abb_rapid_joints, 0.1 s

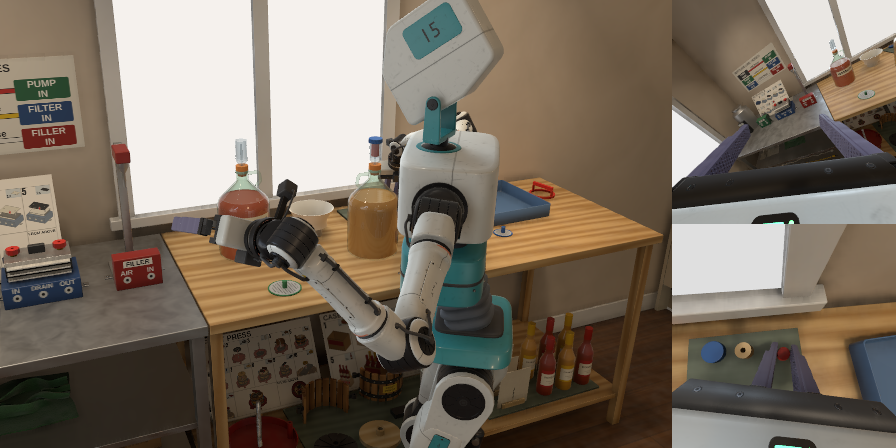R joints 91 94 -120 57 -93 42 41, 285 -859 53, 17 -44 -88, -93 -35 0, 23. L joints 5 65 52 91 116 -90 118, 426 482 452, 73 -63 -27, -67 -61 -41, 128. Torso joints 386. Base. Camera -25 1582 950, 19 -91 -38, -98 -21 1
T_ROB_R: MoveAbsJ [90.6,94.2,-120.2,57.3,-92.5,41.8,40.6], vmax, fine, tool0;
T_ROB_R: g_MoveTo 23.1;
T_ROB_L: MoveAbsJ [5.0,65.2,52.3,90.7,115.6,-90.4,118.0], vmax, fine, tool0;
T_ROB_L: g_MoveTo 128.0;
Set_torso [386.4];
Set_base [0.0,0.0,0.0];

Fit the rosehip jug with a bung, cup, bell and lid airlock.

T_ROB_R: MoveAbsJ [92.1,96.5,-115.7,59.9,-96.9,46.3,40.7], vmax, fine, tool0;
T_ROB_R: g_MoveTo 18.2;
T_ROB_L: MoveAbsJ [5.0,65.2,52.4,90.7,115.6,-90.5,118.0], vmax, fine, tool0;
